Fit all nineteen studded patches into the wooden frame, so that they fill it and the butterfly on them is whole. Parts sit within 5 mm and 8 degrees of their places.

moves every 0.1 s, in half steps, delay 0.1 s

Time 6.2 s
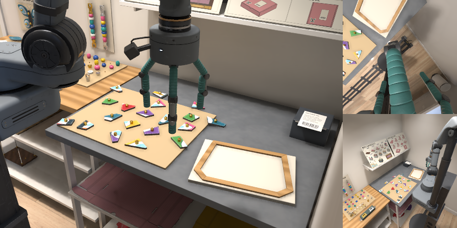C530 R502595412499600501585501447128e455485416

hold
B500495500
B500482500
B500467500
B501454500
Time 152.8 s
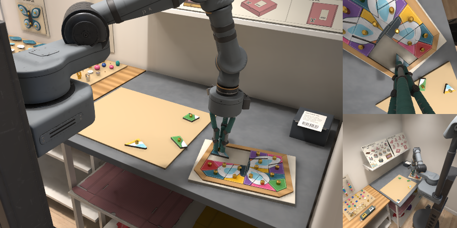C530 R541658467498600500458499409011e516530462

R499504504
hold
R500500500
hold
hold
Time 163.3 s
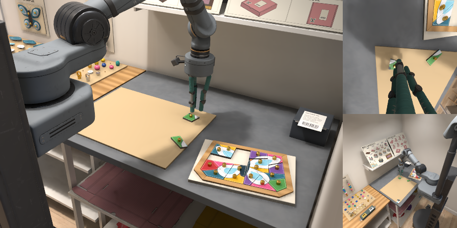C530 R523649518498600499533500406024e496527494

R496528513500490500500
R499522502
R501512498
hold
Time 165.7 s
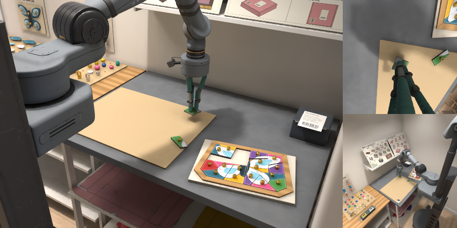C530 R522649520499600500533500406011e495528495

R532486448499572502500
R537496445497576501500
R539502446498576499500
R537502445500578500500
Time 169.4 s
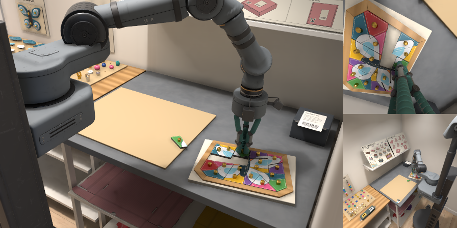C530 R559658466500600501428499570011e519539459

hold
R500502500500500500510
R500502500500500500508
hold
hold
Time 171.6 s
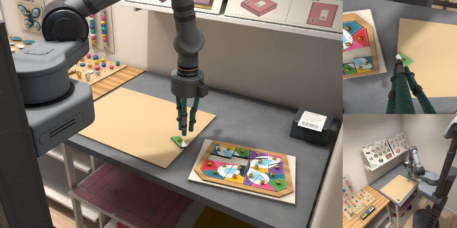C530 R512649481500600500405500469024e494518474

R492524504
R500516500
hold
hold
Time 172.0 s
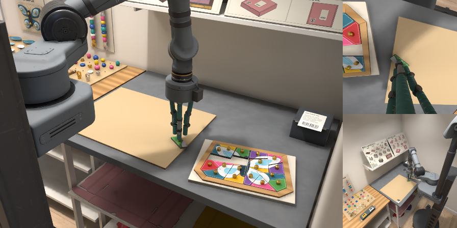C530 R509654482499600500407499462024e494522476

R500500500
hold
R500506500
R500514500
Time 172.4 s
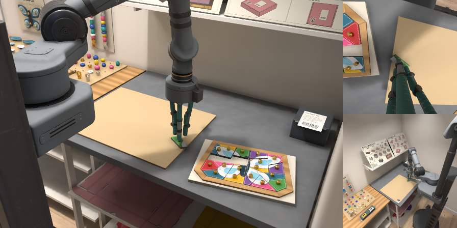C530 R509655482499600500407499463024e494522476

R500518500
R500518500
R500512500
R500506500
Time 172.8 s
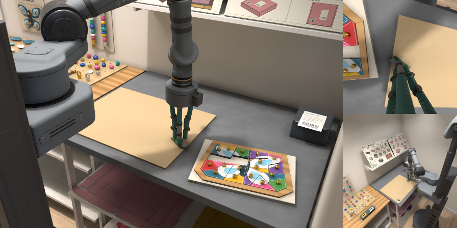C530 R509658482499600500407499463024e496525477

R500502500500500500476
hold
hold
hold
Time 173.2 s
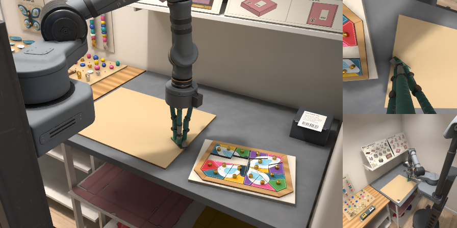C530 R509659482499600500407499463017e496526477

hold
hold
hold
hold
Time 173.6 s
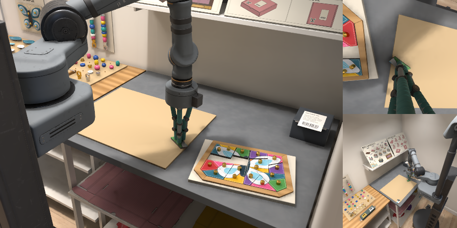C530 R509659482499600500407499463011e496526477

R500490500
R500472500
R506456494500494500500
R518450483500484500500
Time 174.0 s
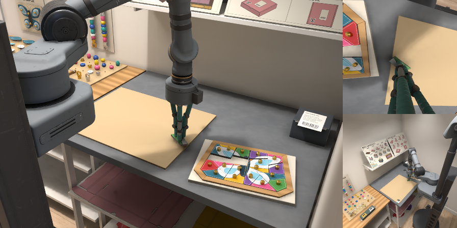C530 R509655482499600500408499462011e495524477

R538454468500470500500
R560466453500454500500
R576480443499442502500
R582492437499436502500
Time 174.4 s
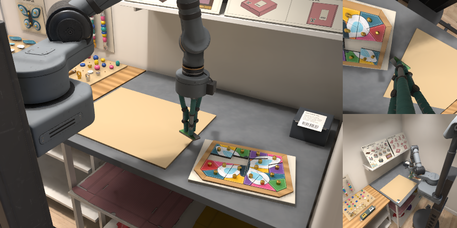C530 R519646474499600500422499438011e497516469

R580504438500438500500
R574516443501442498500
R558526454501454498500
R537534472501472498500
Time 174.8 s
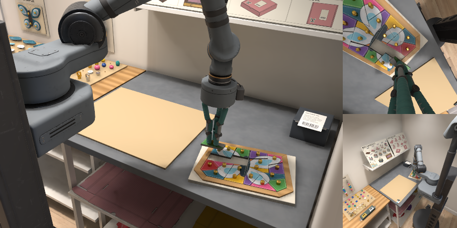C530 R536648461498600500457499410011e509519458

R519534487501484498500
R508528496
R503518499
hold
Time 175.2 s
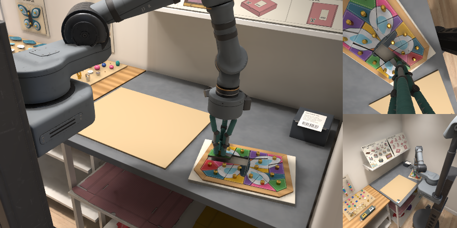C530 R539654458499600500466500406011e516525455

hold
hold
R497502501
R499504502498502499500
R499508502498504499500
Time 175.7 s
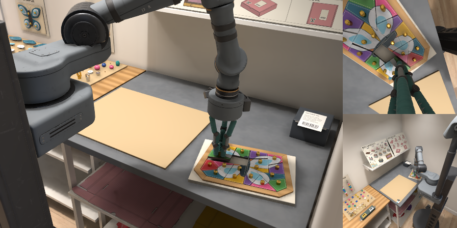C530 R539655458499600500466500406011e516526455

R499508502
R500510500
R500510500
R498506499
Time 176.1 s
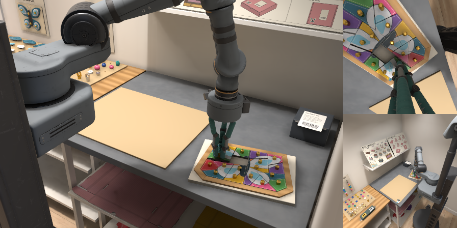C530 R539657458499600500465499407011e516527456

R497502501
R496502501
hold
R500502500
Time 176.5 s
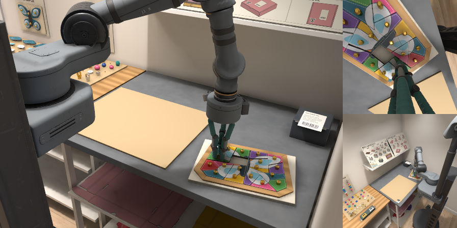C530 R539658458499600500465499407011e516528456

R500502500
hold
hold
R500502500500500500510
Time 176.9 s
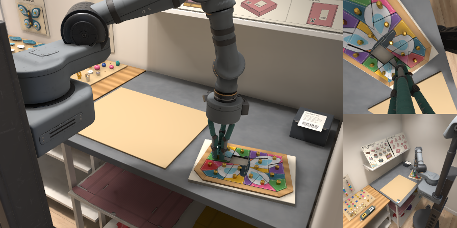C530 R539658458499600500464499407011e516528456

R500502500500500500508
hold
hold
R500490500
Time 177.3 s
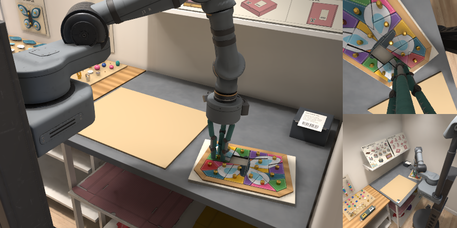C530 R539658458499600500464499407019e517529456

R497476501
R488466504500498500500
R469460511
R442466521500494500505
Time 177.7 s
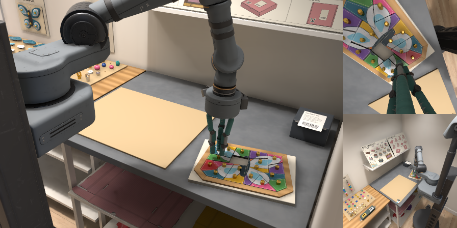C530 R537653459499600500465500406019e514524456

R415478535500490500500
R395490543499488502500
R387498547499488502500
R385500546499486502500
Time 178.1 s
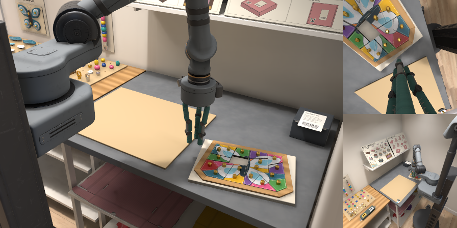C530 R517648467499600500472500404024e504516462

R385500546499486502500
R383502547499488502500
R384502545500488500500
R384500545500486500500
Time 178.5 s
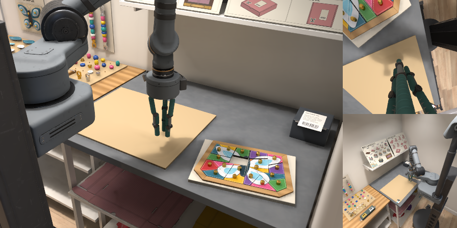C530 R492648477499600499482499402024e490514474

R384498545499486502500
R384500545499488502500
R385500548500488500500
R383500547501486503500
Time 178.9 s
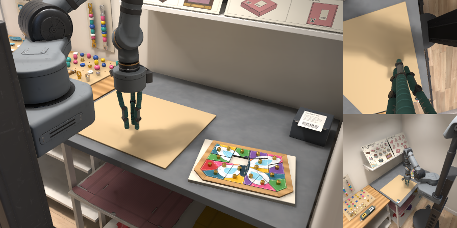C530 R466648487500600499492499400024e471514489

R384500545501486503500
R384500545499488502500
R384500545500488500500
R385500546502486501500
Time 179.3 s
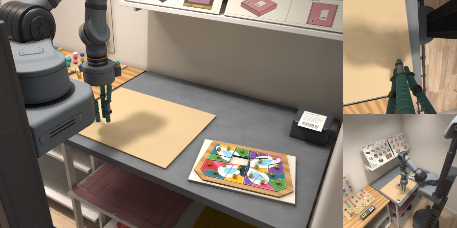C530 R440648497500600498502498400024e445514501

R383500547501486503500
R390500545501488503500
R400502540501488503500
R424510532502490501500
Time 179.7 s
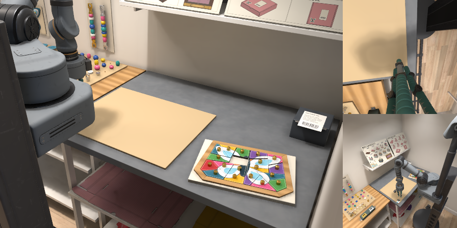C530 R415648508500600499512499401024e417514505

R453522520502494501500
R478528509
R494524504
R502516501
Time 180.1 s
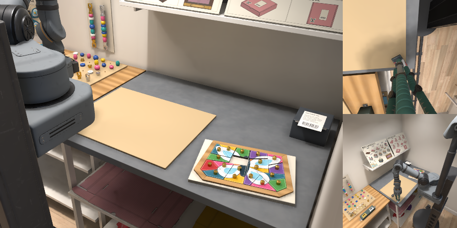C530 R405653511500600499516499401024e405518507

Re495512458
Re494508456
Re492506455
Re492506455
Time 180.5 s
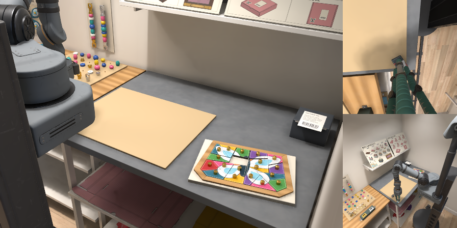C530 R405654511500600499516499401024e405520508

Re490506454
Re490506454
Re490506454
Re490506454
Re490508454
R497502501
Re490508454
Re490506454
Re492506455
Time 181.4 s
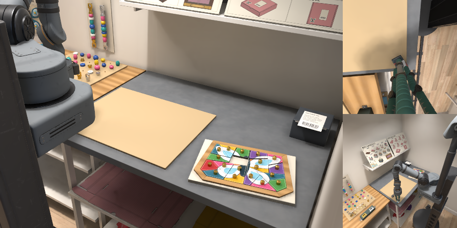C530 R405654511500600499516499401024e405520508

Re492506455
Re492506455
Re492506455
Re492506455
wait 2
R499510502
R497518501498500499500
R498520499
R499514502
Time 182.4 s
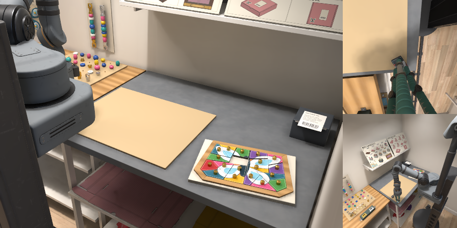C530 R405657512500600498516498401024e405522509

R500508500
R500504500500500500476
hold
hold
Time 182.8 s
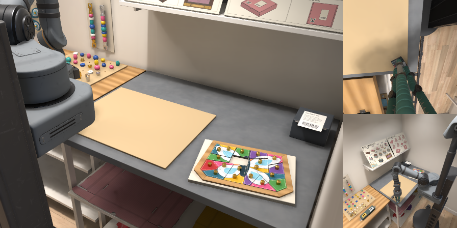C530 R405659512500600498516498401022e405524510

hold
hold
hold
R500498500
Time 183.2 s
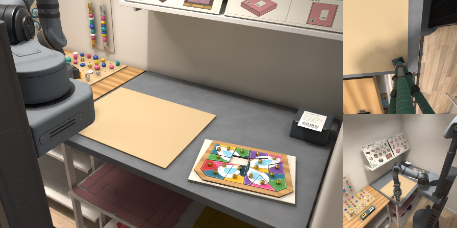C530 R405659512500600498516498401011e405525510

R501482498
R505464497
R522452491
R542450482
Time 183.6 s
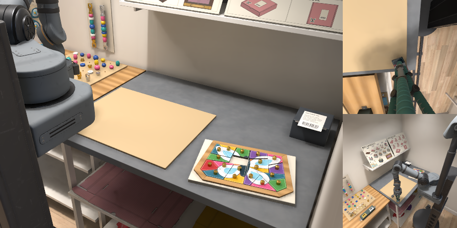C530 R406653511500600499516499401011e405521508

R575460472500504500500
R599474463
R615488458500504500500
R620498456500506500500e610496461
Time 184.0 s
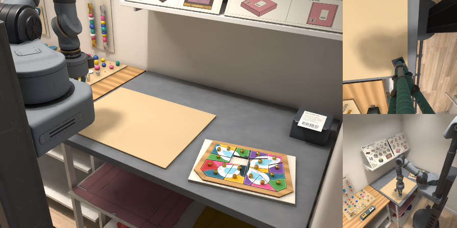C530 R423645505499600499514499401011e420512503

R620500456498506499500
R617498453499504497500e601500451
R620500456499506497500e599502451
R620502458
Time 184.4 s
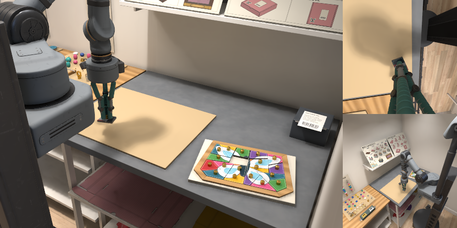C530 R450645495499600499510499400011e445511494

R620502458500504500500
R620502456500506500500
R620500456501506498500
R618498457501506498500
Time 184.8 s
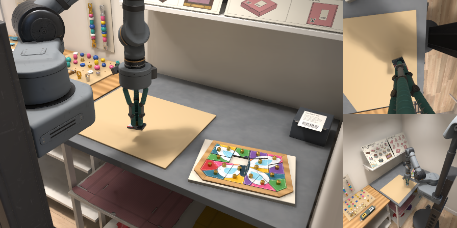C530 R476645485498600499506499400011e468512483

R618498457
R617500459500504500500
R601500462501504498500
R580500470501504498500
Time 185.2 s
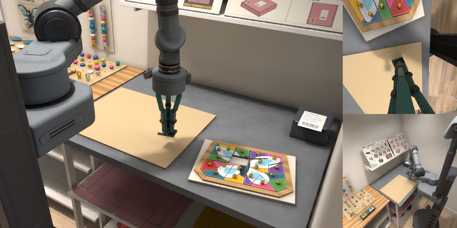C530 R502645476498600500502500400011e486513472

R570498475
R582498470501502498500e592496472
R604500461501504498500e643486457
R627502450500506500500e626500439
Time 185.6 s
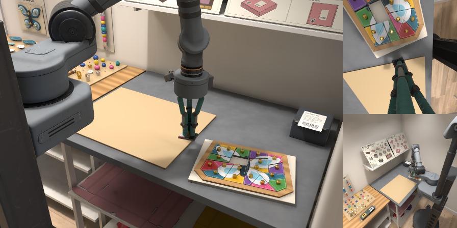C530 R518645470499600499500499400011e499514466

R644498436500508500500
R642500436
R613512453503504499500
R580526474501504496500
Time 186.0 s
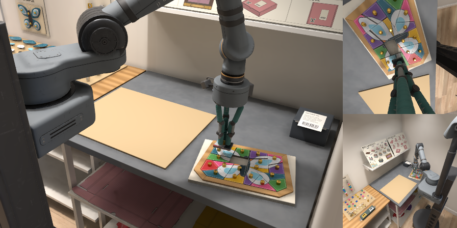C530 R545646459498600500496500400011e519517454

R549534487
R524534491
R510528495
R503516499500500500500
